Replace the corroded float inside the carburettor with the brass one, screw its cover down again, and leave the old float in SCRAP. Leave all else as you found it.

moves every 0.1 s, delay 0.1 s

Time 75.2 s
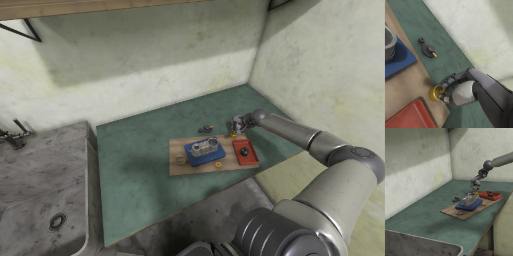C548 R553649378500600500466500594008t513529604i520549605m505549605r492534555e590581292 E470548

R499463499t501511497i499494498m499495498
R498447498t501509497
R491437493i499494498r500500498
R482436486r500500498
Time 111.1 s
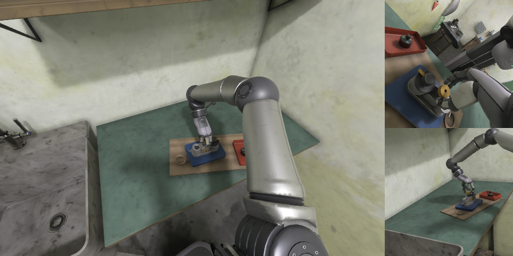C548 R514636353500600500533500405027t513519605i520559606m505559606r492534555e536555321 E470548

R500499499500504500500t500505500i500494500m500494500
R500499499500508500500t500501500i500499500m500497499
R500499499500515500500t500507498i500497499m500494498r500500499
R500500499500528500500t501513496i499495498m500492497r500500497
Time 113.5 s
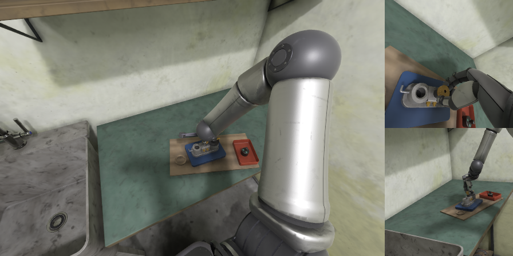C548 R515637354500600500545500590021t513521605i520555605m505554605r492536546e535529307 E470548

R498500498500581500500
R498500498500580500500
R497500498499578500500i499496499m500494498
R497500498499568500500
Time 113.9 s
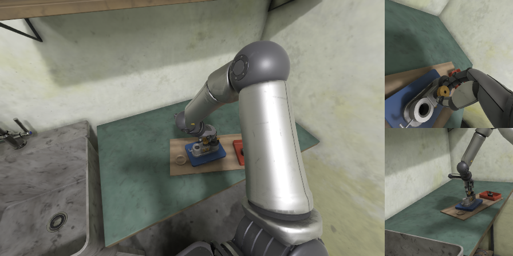C548 R515637354500600501596499526021t513520605i519554604m505553605r492536546e526536311 E470548

R497500498499554501500
R497499499500534501500
R498499499500518501500
hold
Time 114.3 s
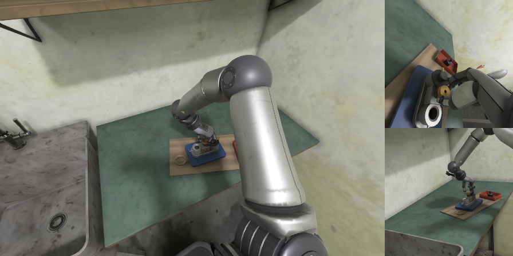C548 R514637353500600500598500480021t513521605i519555605m505554606r492536546e525542315 E470548

hold
R499499499500501500500
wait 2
R499499499500499500500t501513497m500494498
R499499499500498500500t500504499i500498500m500498499
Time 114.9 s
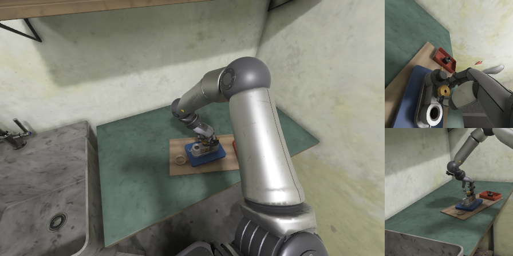C548 R514637353500600500597500477021t513522605i519555605m505555606r492536546e525542315 E470548

R499499499500494500500t500499500i500501500m500501500
R499499499500488500500t500498500i500502500m500502500
R499498499500475500500t500497500i500503500m500503500
R499497499500460500500t500496500i500504500m500504500
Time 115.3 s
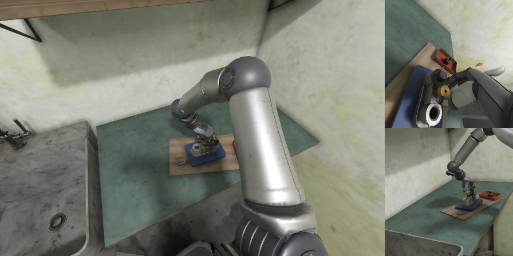C548 R514637353500600499599500484025t513520605i520557605m505557606r492536546e525541314 E470548

R500495499500444500500t500496500i500506500m500507499r500499504
R500494499501432500500i500503500m500505499r500499505
R499495499500424500500t500499500m500502499r500500505
R499497498500420500500r500499505
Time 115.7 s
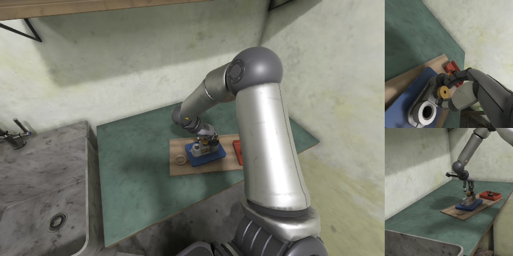C548 R515636354500600500592500540034t513516605i520562605m505563605r492535550e529533310 E470548

R498498497500419500500r500499504
R498499497499418500500
R498499496499418500500i500501500
R498500496500418499500
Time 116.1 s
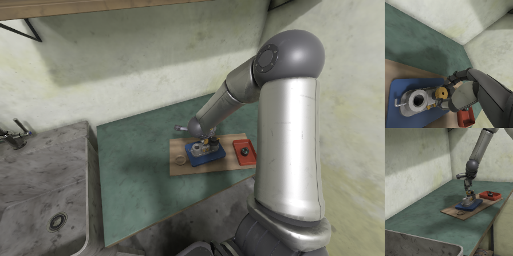C548 R514635354500600500532500595034t513516605i520562605m505563605r492534555e541528305 E470548

R498500496500418500500r500500501
R499500497501418500500
R500500497501418500500
R501500498501418499500e542533503
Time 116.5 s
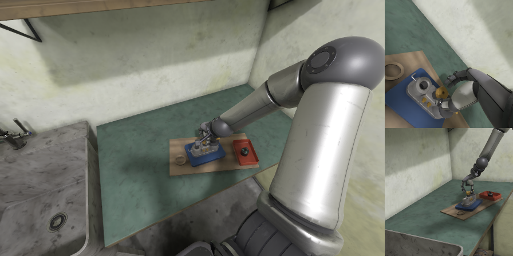C548 R513635354499600500449500586035t513516605i520563605m505563605r492534556e560533302 E470548

R501500498501418499500
R502500498500419499500
R502500498500419499500
R503500498499419499500e482534530
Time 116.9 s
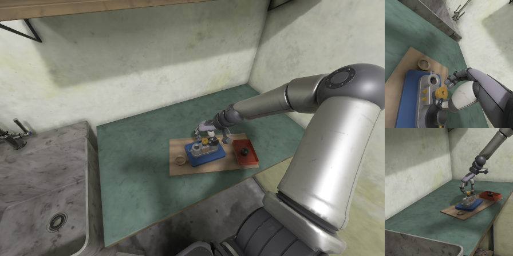C548 R513635354500600500402500518035t513516605i520563605m505563605r492534556e566544306 E470548

R502499498499419500500
R501499498499419500500
R499499498499419500500
R499499498499418500500
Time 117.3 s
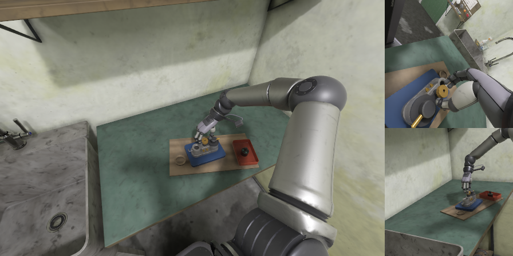C548 R514636353501600501421501438035t513516605i520563605m505563605r492534556e555552315 E470548

R498500498498418500500
R498501498498420500500
R498502498498432500500
R499503498499446500500
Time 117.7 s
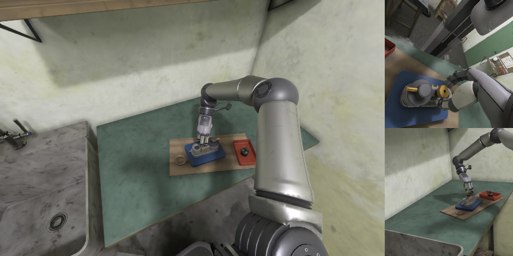C548 R514636353500600501494501400035t513516605i520563605m505563605r492534556e540556320 E470548

R500503498499466500500
R500502498500481500500
R500500499
hold
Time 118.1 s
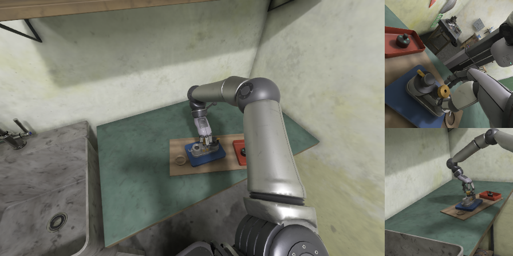C548 R514637353500600500532500405035t513516605i520563605m505563605r492534556e536556321 E470548

hold
hold
Rt500505500i500496500m500496500
R499499499500501500500i500490500m500490500
R499499499500502500500t500505500m500493500
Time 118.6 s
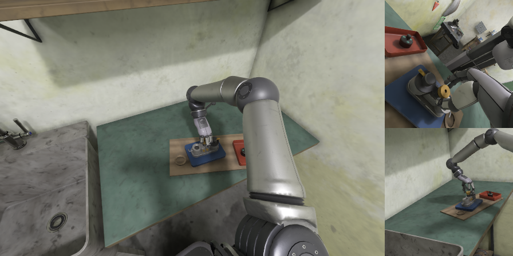C548 R514637353500600500533500406030t513518605i520561605m505561605r492534556e536556321 E470548

R500499499500504500500t500505500i500495500m500495500
R500499499500508500500t499500500i500499500m500499500
R500500499500515500500t500506499i499496499m500497499r500500499
R499500499500528500500t501512497i499493498m500494498r500500497
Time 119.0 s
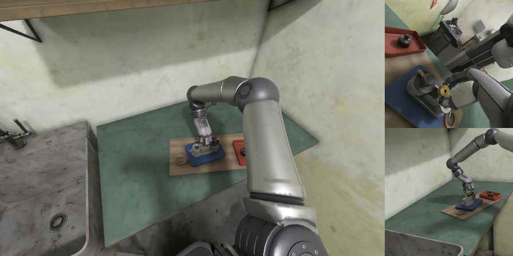C548 R514637353500600500528500404024t512520605i520556606m505556606r492534556e537556321 E470548

R500500499500543500500t502516495i499491497m500492496
R500499499500558500500m500492497
R500499499500569500500t502516495i499491497m500492497r500500498
R500499499500576500500r500500498
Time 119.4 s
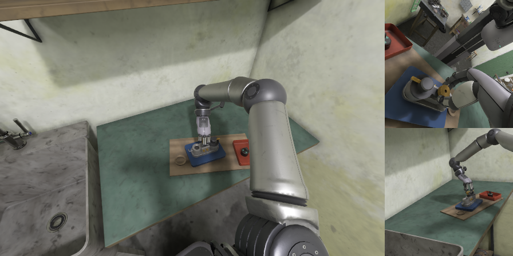C548 R514637353500600500485500401021t512522604i520555605m506555605r492534553e545556320 E470548

R500499500500579500500i498491498r500500498
R500499499500581500500e553482473
R500499499500581501500t503515496m499491497r500500498
R499499499500581501500
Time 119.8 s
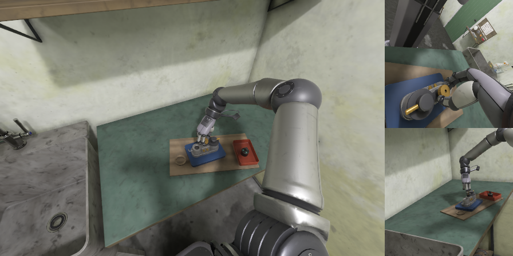C548 R514637353501600501418501443020t512522604i520555606m506556605r492534551e560551313 E470548

R499499499500581501500
R499499499500581501500m500492497r500501498
R499499499500581501500
R500499499500581501500
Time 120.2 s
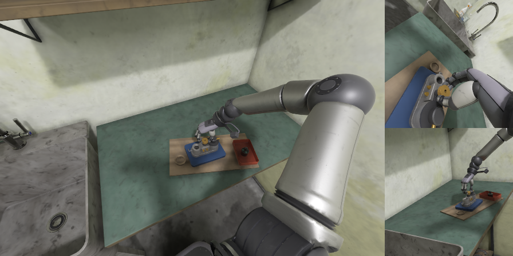C548 R513637353501600500403501523021t513521604i520554605m505554605r492535548e566542304 E470548

R500499499500581500500e466465494
R501499499500581500500i499493498m500494498r500501499
R501499499500581499500
R501499499500581498500e431480509
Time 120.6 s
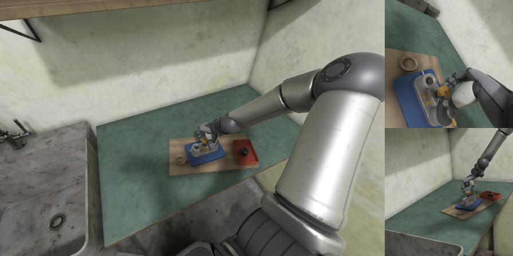C548 R513637354499600499453500588021t512521604i520554605m505554605r492536547e555532303 E470548

R500499498501581498500
R500499498501581498500
R499500498501580499500e440505512
R498500498500580499500
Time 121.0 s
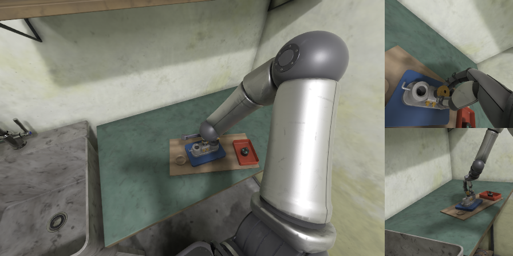C548 R515637354500600500535500594021t514520605i520554605m505554605r492536547e535529307 E470548

R498500498500580500500
R498500498499581500500
R497500498499579501500
R497500498499568501500
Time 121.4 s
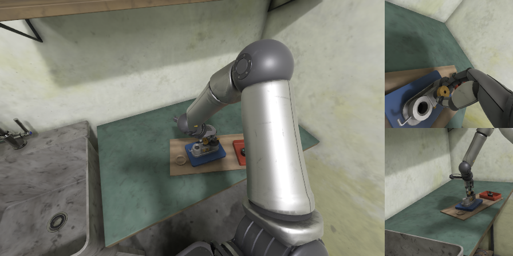C548 R515637354501600501593499536021t513520605i520553605m505553605r492536547e526536312 E470548

R497500498499554501500
R497499499499534500500t502518495
R497499499500519500500
hold
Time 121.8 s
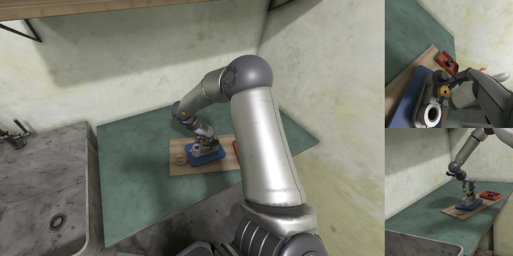C548 R514637353500600500598499482021t513521604i520554605m505554605r492536547e525542315 E470548

hold
hold
hold
R499499499500499500500t502512497i499493498m500494498
R499499499500498500500t501504499i500498499m500498499
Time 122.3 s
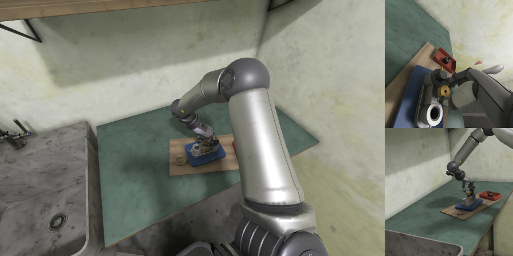C548 R514637353501600500597499478021t513522604i520555606m505555605r492536547e524543315 E470548

R499499499500494500500t500499500i500501500m500501500
R499499499500488500500t500498500i500502500m500502500
R499498499500474500500t500497500i500503500m500503500
R500496500500460500500t500496500i500504500m500504500
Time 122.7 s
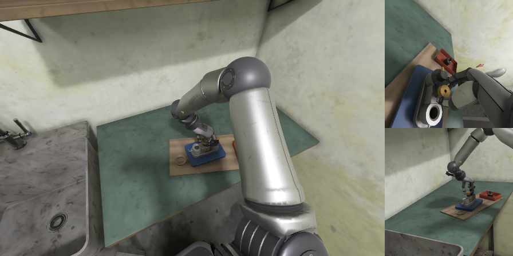C548 R514637353501600500599499488026t513519604i520558606m505558605r492536547e525541315 E470548

R500495500500444500500t500496500i500506500m500506500r500499504e507474483
R500494499500432500500m500504500
R500495498500424500500t500499500i500502500r500499504
R499497498500420500500r500499504
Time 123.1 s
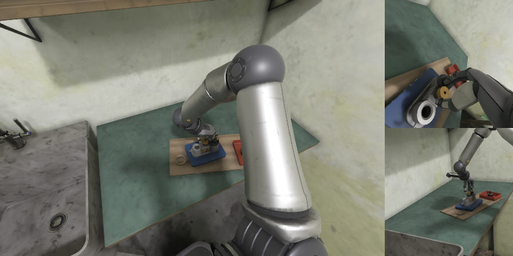C548 R514635354500600501587499549034t513516604i520563606m506563606r492535551e528533309 E470548

R499498497499419500500r500499504
R498499497499418499500
R498499496499418500500r500500502e561497488
R498500496500418500500e570507490
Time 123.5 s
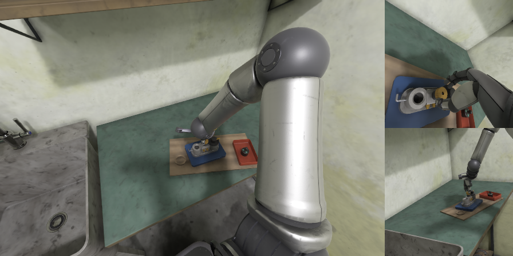C548 R514635354500600500521500598035t513516604i520563606m506563606r492534555e540528305 E470548

R498500496500418500500e572516491
R499500496501418500500
R499500497501418499500
R500500498501418499500
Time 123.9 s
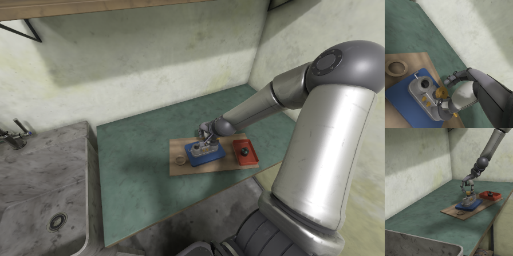C548 R513635354499600500440500580035t513516604i520563606m506563606r492534555e560533302 E470548

R501501498500418499500e528537510
R502501498500419499500
R503500498500419499500
R503499498500419500500e482534530
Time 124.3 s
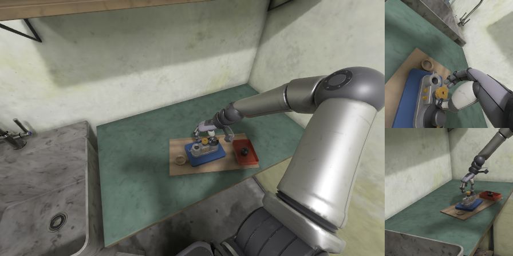C548 R513635353501600500400501507035t513516604i520563606m506563606r492534555e566544306 E470548

R502499498499419500500
R501499498499418500500
R499499498499418500500
R499499498499418500500
